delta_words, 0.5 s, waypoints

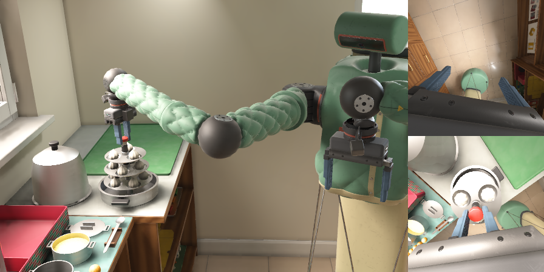R -310 612 1579, 0 100 0, 56 -1 83, 30. L 307 508 947, 0 100 0, -84 0 54, 110. Base. Camera 830, -2 36 93, 100 5 0

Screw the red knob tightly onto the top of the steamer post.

R right 0 ccw 11 open 15 L right 0 B500500500
